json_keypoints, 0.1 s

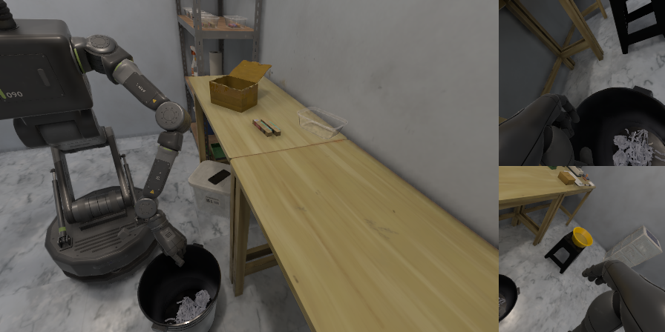R 503 30 1056, 0 0 -100, 100 0 0, 96, tips 15 -12 123, 21 106 124, 4 106 125, -13 107 122, -28 104 102. L 539 253 467, 0 0 -100, -91 -42 0, 26, tips 16 -19 106, 16 -76 107, 6 -43 74, -10 -40 66, -21 -39 59. Camera 1034 240 1240, -68 42 -61, 48 87 6
{"right": {"points": [503.5, 30.1, 1176.0, 445.1, 29.9, 1056.2, 561.1, 29.8, 1055.9], "thumb": [14.9, -12.0, 123.1], "index": [21.1, 105.6, 124.2], "middle": [3.9, 106.3, 125.3], "ring": [-12.6, 106.7, 121.6], "little": [-28.2, 104.3, 102.2]}, "left": {"points": [538.7, 252.8, 586.7, 518.4, 243.5, 466.7, 559.9, 262.7, 466.8], "thumb": [16.2, -18.7, 106.4], "index": [16.4, -75.6, 107.4], "middle": [6.3, -43.2, 73.9], "ring": [-9.8, -40.3, 66.1], "little": [-21.0, -39.5, 59.0]}}

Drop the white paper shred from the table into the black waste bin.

{"done": true}
